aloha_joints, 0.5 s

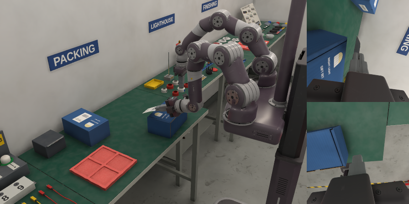R joints -1 32 24 81 0 42 -1, 509 -180 189, 1 0 -100, 4 -100 0, 0. L joints -23 33 53 99 23 -75 92, 511 87 160, 94 0 -34, 34 1 94, 0. Torso joints 774. Base. Camera -187 1228 911, 47 -74 -47, -85 -52 -3
[-0.405, 0.574, 0.920, 1.728, 0.399, -1.303, 1.611, 0.00, -0.023, 0.567, 0.424, 1.411, -0.005, 0.731, -0.018, 0.00, 0.774, 0.000, 0.000, 0.000]

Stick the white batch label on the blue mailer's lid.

[-0.845, 0.661, 0.825, 1.602, 0.878, -1.191, 1.537, 0.00, -0.023, 0.567, 0.423, 1.410, -0.004, 0.730, -0.019, 0.00, 0.774, 0.000, 0.000, 0.000]
